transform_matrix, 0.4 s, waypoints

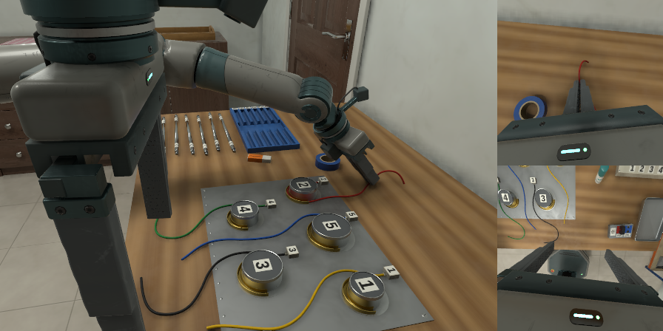R 568 -78 1021, 0 0 -100, 0 -100 0, 128. L 975 346 819, 64 9 -77, 30 -94 14, 4. Camera 638 -288 1228, 7 86 -50, 100 -8 1
right matrix: 1.000 0.000 -0.002 0.568 0.000 -1.000 -0.002 -0.078 -0.002 0.002 -1.000 1.021; gripper: 0.128
left matrix: 0.710 0.300 0.636 0.975 0.317 -0.944 0.092 0.346 0.628 0.136 -0.766 0.819; gripper: 0.004

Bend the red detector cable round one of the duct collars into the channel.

right matrix: 1.000 0.000 -0.001 0.568 0.000 -1.000 -0.001 -0.078 -0.001 0.001 -1.000 1.021
left matrix: 0.710 0.301 0.636 0.988 0.317 -0.944 0.093 0.350 0.629 0.136 -0.766 0.817; gripper: 0.005
